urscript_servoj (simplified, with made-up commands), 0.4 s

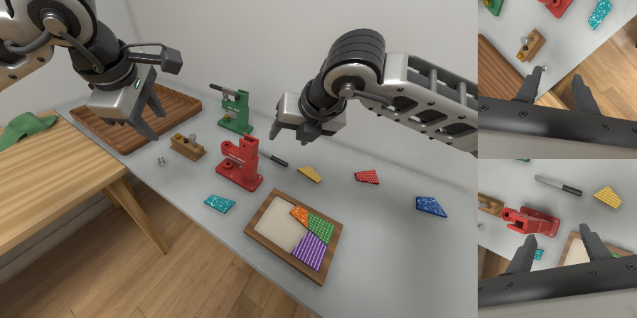R joints 78 37 -68 117 -116 93 77, 464 -89 220, 45 14 -88, 0 -99 -16, 66. L joints 85 52 -62 123 -100 103 -28, 424 192 271, 37 -3 -93, -93 7 -37, 46. Torso joints 407. Base. Head 4 45. Camera 122 6 483, 71 4 -70, 6 -100 0
right: servoj([1.3699, 0.6379, -1.1885, 2.0468, -2.0279, 1.6188, 1.3401])
right: rq_move(103)
left: servoj([1.4862, 0.9018, -1.0766, 2.1436, -1.7399, 1.7948, -0.4856])
left: rq_move(148)
set_torso([0.407])
set_base([0.000, 0.000, 0.0000])
set_head([0.0614, 0.7819])

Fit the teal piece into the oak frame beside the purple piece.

right: servoj([1.3693, 0.6422, -1.1867, 2.0502, -2.0266, 1.6178, 1.3389])
left: servoj([1.4867, 0.8963, -1.0789, 2.1411, -1.7421, 1.7964, -0.4829])
set_base([0.000, 0.000, 0.0214])
